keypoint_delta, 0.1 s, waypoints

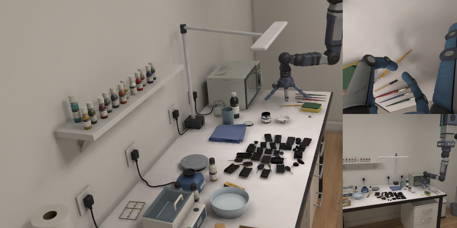R 557 942 2197, 2 100 -1, 21 0 98, 18, tips 0 -17 132, 115 0 129, 0 17 132, -115 0 129. Base. Camera 1731, -5 40 92, 99 13 0

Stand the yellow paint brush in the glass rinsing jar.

R501500500498499505496499496t500500500i500500500m500500500r500500500 B500499500
